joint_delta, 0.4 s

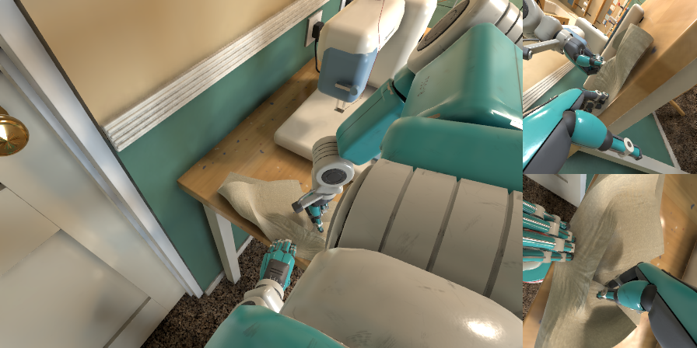R joints -11 97 -49 110 67 -30 59, 124 -321 782, -55 29 -78, 69 -37 -63, 0, tips 10 28 83, 11 35 83, 4 30 42, -7 29 37, -14 28 34. L joints 26 -10 -98 68 -18 -23 48, 140 -229 754, 10 -37 -93, -24 89 -38, 63, tips 10 8 81, 14 -71 82, 3 -70 82, -8 -70 80, -19 -69 68. Torso joints 370. Head -55 52. Camera 80 -65 1253, 35 -50 -79, -82 -57 0

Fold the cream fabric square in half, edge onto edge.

Rt502521491i503485493m500500500r500500500l500499501 L497499501492497505500500i500501500m500501500 E500499
